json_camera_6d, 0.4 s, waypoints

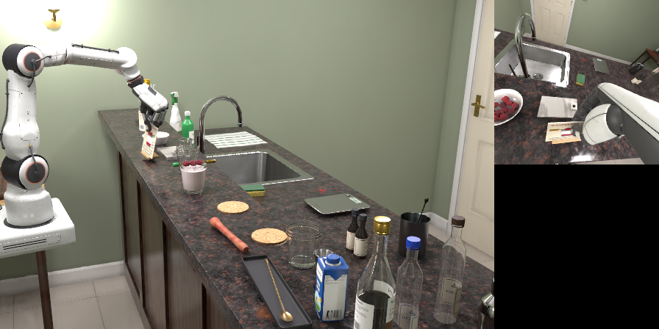R -387 -150 2221, -22 85 47, 97 23 5, 0, tips 17 61 175, 25 78 177, 9 64 89, -14 61 80, -31 59 72. Base. Camera 647, 1 -96 -29
{"arm": {"position": [-0.387, -0.150, 2.221], "rotation": [0.068, -0.471, 0.880, 0.973, 0.226, 0.046], "gripper": 0.000, "thumb": [0.017, 0.061, 0.175], "index": [0.025, 0.078, 0.177], "middle": [0.009, 0.064, 0.089], "ring": [-0.014, 0.061, 0.080], "little": [-0.031, 0.059, 0.072]}, "base": [0.000, 0.000, 0.000]}

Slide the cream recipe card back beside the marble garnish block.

{"arm": {"position": [-0.376, -0.143, 2.204], "rotation": [0.121, -0.458, 0.881, 0.971, 0.239, -0.009], "gripper": 0.000, "thumb": [0.023, 0.076, 0.170], "index": [0.027, 0.062, 0.171], "middle": [0.009, 0.064, 0.089], "ring": [-0.015, 0.061, 0.080], "little": [-0.030, 0.059, 0.072]}, "base": [0.000, 0.000, 0.000]}
